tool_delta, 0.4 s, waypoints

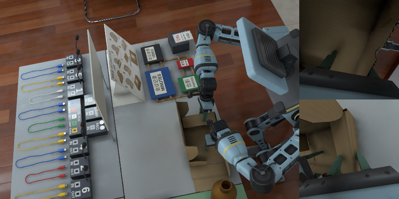R 128 1562 908, -13 94 -32, -17 30 94, 45. L 179 1613 745, -3 100 -1, 99 3 14, 75. Base. Camera 2407, -8 83 55, 99 10 0

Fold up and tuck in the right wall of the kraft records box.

R503500503498500500499 L499497502500500500496 B500500500
